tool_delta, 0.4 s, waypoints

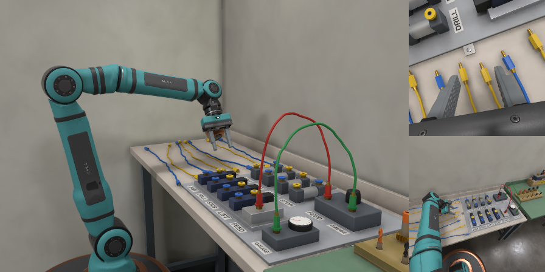R 61 350 1437, 22 86 -46, -95 8 -29, 50. Camera 453, 0 21 98, 100 2 0

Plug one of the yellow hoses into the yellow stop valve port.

R468509515501495479500
